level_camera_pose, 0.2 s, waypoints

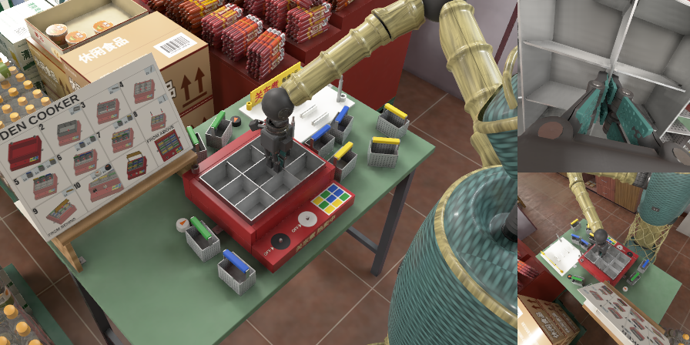R 48 1136 1040, -1 100 -1, 71 1 70, 1. Base. Camera 1233, 0 75 66, 100 0 0
R512784510499600499571501570001 B500500500

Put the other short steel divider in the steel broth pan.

R512784510499600499571501570016
